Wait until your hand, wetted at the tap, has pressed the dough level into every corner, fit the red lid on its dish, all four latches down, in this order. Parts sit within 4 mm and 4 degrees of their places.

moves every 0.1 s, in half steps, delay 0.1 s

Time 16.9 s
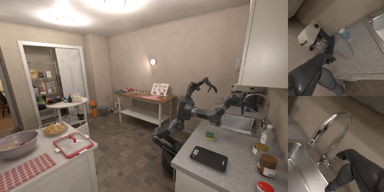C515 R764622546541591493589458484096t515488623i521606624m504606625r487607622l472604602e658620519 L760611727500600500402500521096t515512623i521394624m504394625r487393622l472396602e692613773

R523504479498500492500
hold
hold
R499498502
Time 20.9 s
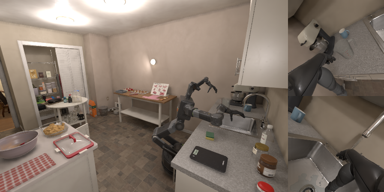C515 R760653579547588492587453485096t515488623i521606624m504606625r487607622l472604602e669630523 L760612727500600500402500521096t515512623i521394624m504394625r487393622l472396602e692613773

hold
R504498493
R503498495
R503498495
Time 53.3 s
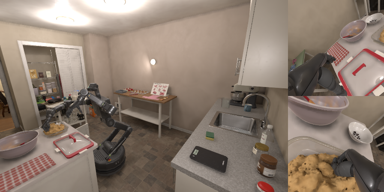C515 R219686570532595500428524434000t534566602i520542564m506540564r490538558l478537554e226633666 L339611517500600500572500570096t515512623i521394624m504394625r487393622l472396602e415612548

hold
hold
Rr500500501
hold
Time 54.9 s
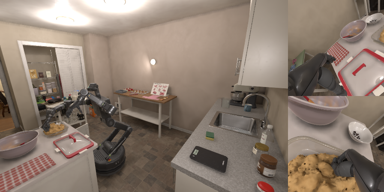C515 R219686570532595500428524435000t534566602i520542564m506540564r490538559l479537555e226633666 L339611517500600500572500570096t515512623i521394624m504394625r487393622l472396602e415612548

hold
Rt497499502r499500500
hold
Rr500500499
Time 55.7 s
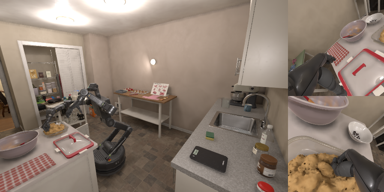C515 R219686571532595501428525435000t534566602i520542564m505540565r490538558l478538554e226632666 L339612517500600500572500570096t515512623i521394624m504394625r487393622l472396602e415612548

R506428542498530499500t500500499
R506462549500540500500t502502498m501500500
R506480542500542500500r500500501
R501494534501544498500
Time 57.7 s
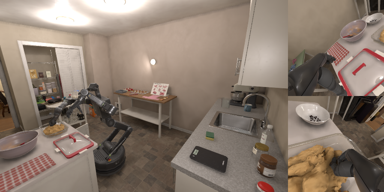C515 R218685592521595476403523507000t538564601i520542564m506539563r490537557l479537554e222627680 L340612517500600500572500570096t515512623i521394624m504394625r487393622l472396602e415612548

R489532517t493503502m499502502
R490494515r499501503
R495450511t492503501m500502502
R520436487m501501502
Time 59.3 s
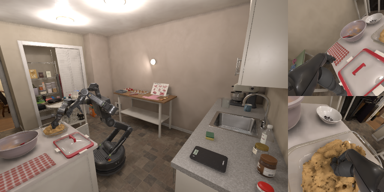C515 R237683576521595476403523508000t536565601i520542563m505540562r490537558l478537554e229626661 L340611518500600500572500570096t515512623i521394624m504394625r487393622l472396602e415612548

R482544517m500501503
Rt496502501i500501501
R487536513r499501502
R488498511t495503500m500502504
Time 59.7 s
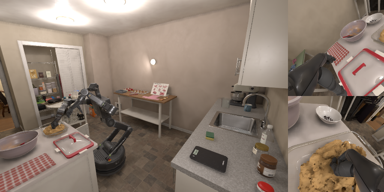C515 R235684576521595476403523507000t537564602i521542563m505539562r491537557l479537554e228627662 L340611518500600500572500570096t515512623i521394624m504394625r487393622l472396602e415612548

R492458509r499501503
R504462486e511474483
R524488461t497503498m500502502
R535536458t501501499m500500499r500500499
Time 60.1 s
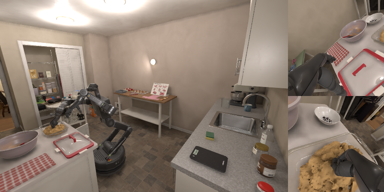C515 R234679576522595477404525509000t533565603i521543564m505541566r490538559l478537554e229624662 L338612517500600500572500570096t515512623i521394624m504394625r487393622l472396602e415612548

R527560474t501500499i500499500m500499498
R518556488t502499500
R522552488m500499498
R524546485t501498503m500499498
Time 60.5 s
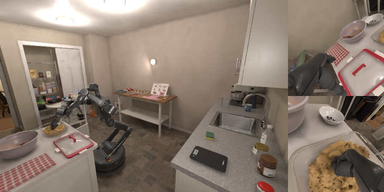C515 R238683571521595476403524509000t534567599i521543563m505541565r490538559l478537554e232626656 L339611518500600500572500569096t515512623i521394624m504394625r487393622l472396602e415612548

R525544483
R527542484
R527540484t501497505
R525538488t501496506
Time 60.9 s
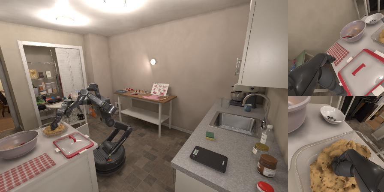C515 R240685569520595476403523510000t534568598i521542563m505540564r490538559l478537554e233626653 L339611518500600500572500570096t515512623i521394624m504394625r487393622l472396602e415612548

R522532488t501495506
R521494490t501494507
R520452492t501494508m500499499
R513446494t501494508
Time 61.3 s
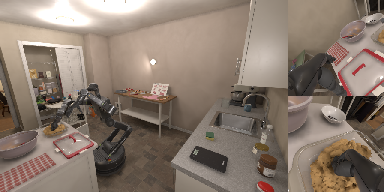C515 R241684568521595476403524509000t534568599i521542564m505540564r490538559l478537554e234626652 L339611518500600500572500570096t515512623i521394624m504394625r487393622l472396602e415612548

R503462502t500497504
R499488509t499501499m500501501
Rt499503496
hold
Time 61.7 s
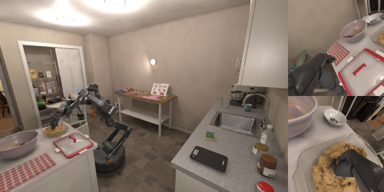C515 R244677566523595477404526508000t535562606i521542564m505539563r490538559l478537554e235623652 L339611517500600500572500570096t515512623i521394624m504394625r487393622l472396602e415612548

hold
hold
R501500503
hold
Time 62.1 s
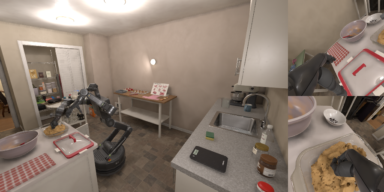C515 R243677567523595477404526508000t534564603i521542564m505540564r490538559l478537554e235623652 L339611517500600500572500570096t515512623i521394624m504394625r487393622l472396602e415612548

hold
R499500502
hold
hold
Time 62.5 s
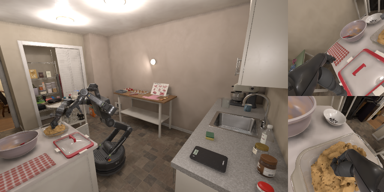C515 R243677567523594477404526508000t534564603i521542564m505540564r490538559l478537554e235623652 L339611517500600500572500570096t515512623i521394624m504394625r487393622l472396602e415612548

hold
hold
hold
hold
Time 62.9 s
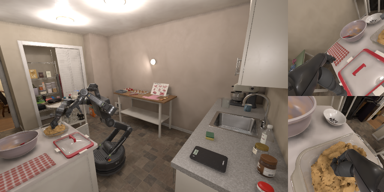C515 R243678567523595477404526508000t534564603i521542564m505540564r490538559l478537554e235623652 L339611517500600500572500570096t515512623i521394624m504394625r487393622l472396602e415612548

hold
hold
hold
hold
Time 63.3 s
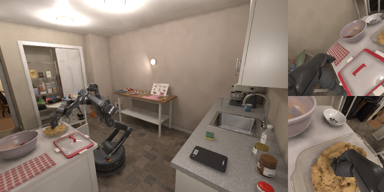C515 R243678567523595477404526508000t534564603i521542564m505540564r490538559l478537554e235623652 L339611517500600500572500570096t515512623i521394624m504394625r487393622l472396602e415612548

hold
hold
hold
hold
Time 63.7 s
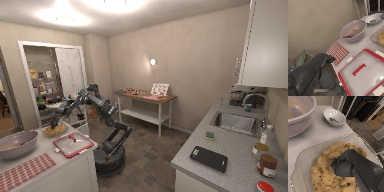C515 R243678567523595477404526508000t534564603i521542564m505540564r490538559l478537554e235623652 L339611517500600500572500570096t515512623i521394624m504394625r487393622l472396602e415612548

hold
R522514495
R542532487
R543554485500498500500
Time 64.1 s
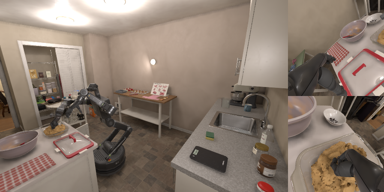C515 R244678566523594477404526509000t534564603i521542564m505540564r490538559l478537554e235623652 L339611517500600500572500570096t515512623i521394624m504394625r487393622l472396602e415612548

R527558489
R517552492
R518548490
R523544487
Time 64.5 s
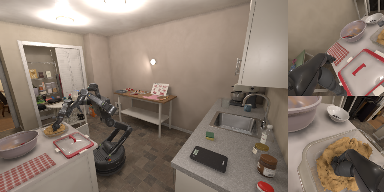C515 R249684564522595476403524508000t535568598i521542563m505540564r490538559l478537554e237626648 L339611518500600500572500570096t515512623i521394624m504394625r487393622l472396602e415612548

R524540485
R526538486
R525538488t499496506
Rt499495507
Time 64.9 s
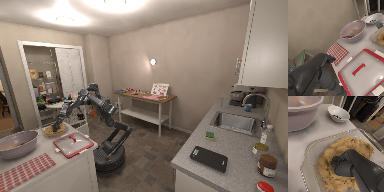C515 R250685562520595476403523509000t534569597i521542563m505540564r490538559l478537554e239627645 L339611518500600500572500570096t515512623i521394624m504394625r487393622l472396602e415612548

R522528493t499494508
R519488493
R519450500t500493509
R510454533t500492509
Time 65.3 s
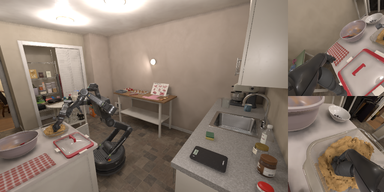C515 R251685562521595477403524509000t534568598i521542563m505541564r490538559l478537554e240627644 L339611518500600500572500570096t515512623i521394624m504394625r487393622l472396602e415613548

R497484570t500497504
R495536569t500502498
R505564537t500504496
R513562509t499504496
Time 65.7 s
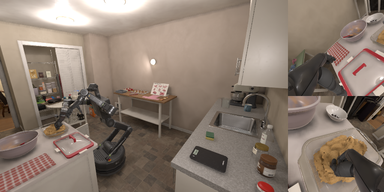C515 R253682569523594477404525507000t535562606i521542564m505540564r490538559l478537554e235624651 L339611517500600500572500570096t515512623i521394624m504394625r487393622l472396602e415612548

R518550502t498502499
R521544504t497501501
R521540504t496500503
R523538505l500501500
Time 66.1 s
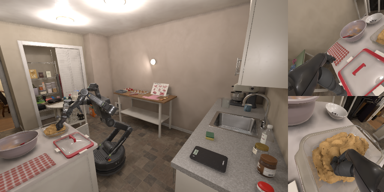C515 R255686570521595476403523507000t537567598i521542564m505541564r490538558l478537554e235626651 L339611517500600500572500570096t515512623i521394624m504394625r487393622l472396602e415612548

R523538505r500500501
R521536504t495497505
R517528504t495496506r501500501
R516488505t495495507m500499499
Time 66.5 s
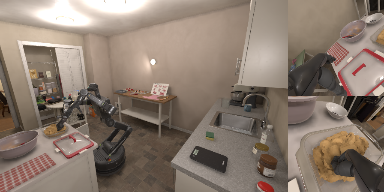C515 R256686570521595476403523507000t536569597i521542564m505541565r490538559l478538554e236627650 L339611517500600500572500570096t515512623i521394624m504394625r487393622l472396602e415612548

R511448509t495495508
R486442529t495494508
R456458552t497496505r500500499
R441500564t501501499r499500499
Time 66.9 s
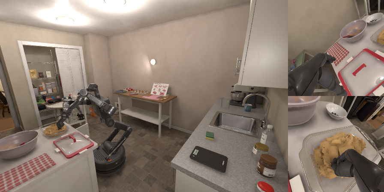C515 R257679571523595478403525507000t532564604i521542564m505540564r491538559l478538554e235623651 L339612517500600500572500570096t515512623i521394624m504394625r487393622l472396602e415612548

R445526557t502502497
R461550537t503503497
R477560521t502502497
R485550512
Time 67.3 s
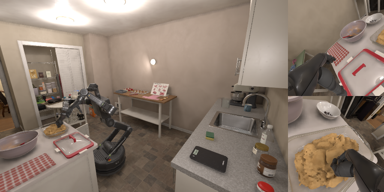C515 R247683582524594477404526507000t534564603i521542564m505540564r490538559l478538554e228625663 L339611517500600500572500570096t515512623i521394624m504394625r487393622l472396602e415612548

R481544514m500501501
R476538515t499501501
R476536515t498501503
R476534515t498502504m501502503
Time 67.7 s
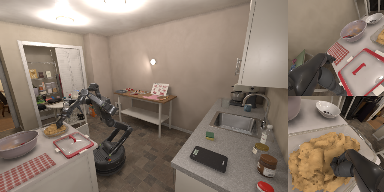C515 R245686583521595476403524506000t536564599i521542564m505539562r490537558l478538554e227627665 L340611517500600500572500570096t515512623i521394624m504394625r487393622l472396602e415612548

R476532515t497502504
Rr500501501
R482522510t497502504m500502504
R485482509t496503503r501501502
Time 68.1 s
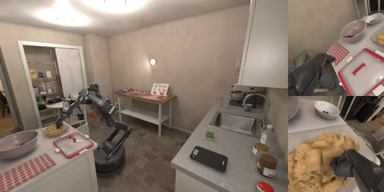C515 R244686584521595476403523506000t536564601i521542564m506540562r490537558l478538554e226627667 L340611518500600500572500570096t515512623i521394624m504394625r487393622l472396602e415612548

R480446506
R455452492t496503501r500500501
R435484479t498504499m500499500r499500499
R447534486t500501498m500499498
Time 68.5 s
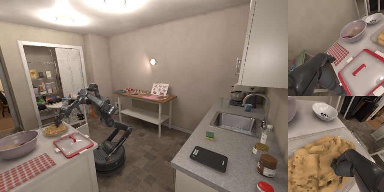C515 R239680585523595477403525507000t533564606i521542564m506542566r491538560l478538554e226624668 L338611517500600500572500570096t515512623i521394624m504394625r487393622l472396602e415612547

R469560499t502502497
R478564512t503504495
R476554515t502505496
R473544516t501506496
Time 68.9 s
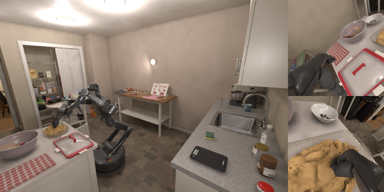C515 R233684583522594476403524506000t534562603i521542564m506540564r490538558l478538554e225627669 L340611518499600500572500570096t515512623i521394624m504394625r487393622l472396602e415612548

R473540516r500500501
R473538518t500507498
R473536518
Rt499507498m500501502
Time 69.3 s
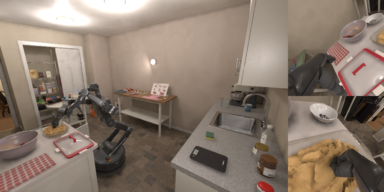C515 R231685584521595476403523505000t536563601i521542564m505540562r490537558l478538554e224628671 L340611517500600500572500570096t515512623i521394624m504394625r487393622l472396602e415612548

R480526513t498507498
R483486511t497507498m500501503
R486446510t497507499r500501502
R488444507
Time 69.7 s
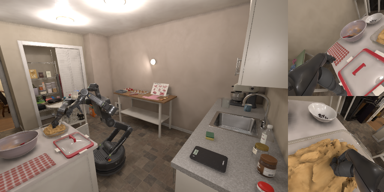C515 R230685586522595477403523506000t537564602i521542564m505540563r490538558l478538554e224627672 L339611517500600500572500570096t515512623i521394624m504394625r487393622l472396602e415612548

R499462502t498503499m501500500r501500500
Rt499500499m500500499r500500499
Rt500499499
Rt500499499
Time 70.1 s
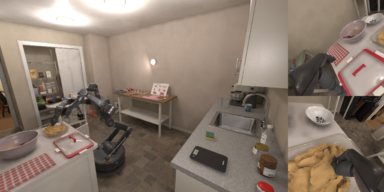C515 R228678587523595477404526508000t535567602i521542564m506541565r491538559l478538554e224624673 L338611517500600500572500570096t515512623i521394624m504394625r487393622l472396602e415612548

Rt500499500
hold
hold
hold
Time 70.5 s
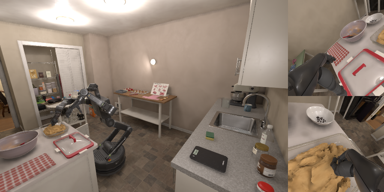C515 R228678586524594477404526508000t535565602i521542564m505541564r490538559l478538554e224624673 L339611517500600500572500570096t515512623i521394624m504394625r487393622l472396602e415612548

R503522507
R505544511e498516503
R503560514e497522505
R497552512
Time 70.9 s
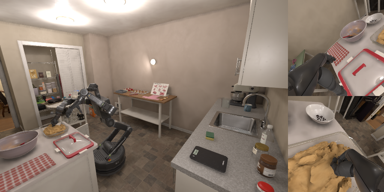C515 R229682587524595478404526508000t535565602i521542564m505541564r490538559l478538554e224625673 L339611517500600500572500570096t515512623i521394624m504394625r487393622l472396602e415612548

R492546519
R490542522
R486540524t497499502
R485538526t496499503
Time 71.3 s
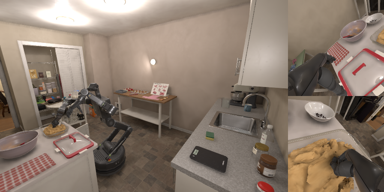C515 R229686588521595476403524506000t537566600i521542564m505540563r490538558l478538554e223627675 L340611517500600500572500570096t515512623i521394624m504394625r487393622l472396602e415612548

R485536526504502493500t495500503r500500501
R486534524t494501504m501500501
R488534521t493501504
R490526519t492502503
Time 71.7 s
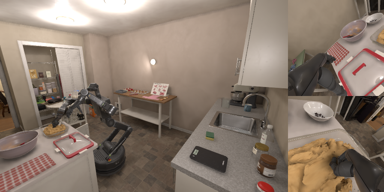C515 R227686590521595475403523506000t538564601i521542564m505540563r490537558l478538554e222627678 L340611517500600500572500570096t515512623i521394624m504394625r487393622l472396602e415612548

R491486518m500501502
R493446510t491502502
R500440471
R514458425t497502499
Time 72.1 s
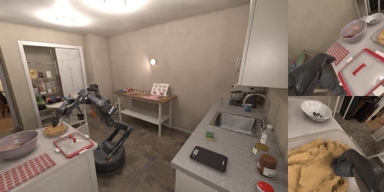C515 R226683592523595478403525507000t533564604i521542564m506540564r490538559l478538554e222625679 L338612517500600500572500570096t515512623i521394624m504394625r487393622l472396602e415612548

R522496402t501501498m500500499
R517520408t502501498
R505546446t503501498
R493562486t502501498
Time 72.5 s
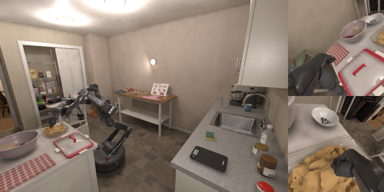C515 R229680576524595478404526507000t533564604i521542564m506540564r490538559l478538554e228624664 L339611517500600500572500570096t515512623i521394624m504394625r487393622l472396602e415612548

R485556512
R482548517
R479542517m500501503
R477538516t498501501
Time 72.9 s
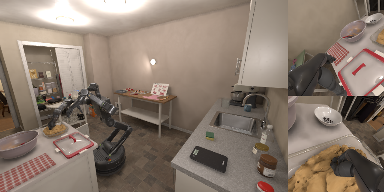C515 R228685574522595476403524507000t536564601i521542564m505539561r490538559l478538554e228628662 L340611518500600500572500570096t515512623i521394624m504394625r487393622l472396602e415612548

R476536518t498502501m500502504
R478536519t497502501i500501500m500503505
Rt497503501
R484526513t496503501m500503506
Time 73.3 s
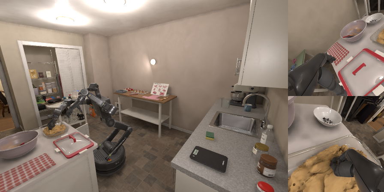C515 R226686575521595476403523506000t536564601i521542563m505539561r490538559l478538554e228628664 L340611517500600500572500570096t515512623i521394624m504394625r487393622l472396602e415612548

R485486512m500503506
R485450512t496503500m500503506
R482468512t496504499m500503505
R488506511m500501501
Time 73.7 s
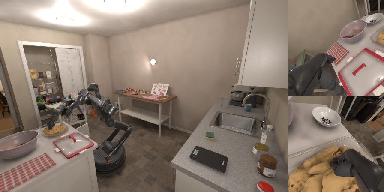C515 R224683576522595478403524507000t534564604i521542563m505541566r490538559l478538554e227626664 L339612517500600500572500570096t515512623i521394624m504394625r487393622l472396602e415612548

R495546511t500501498i500499500m500499497
R492554512t501500499m500498496
R487550513
R482546517m500499498
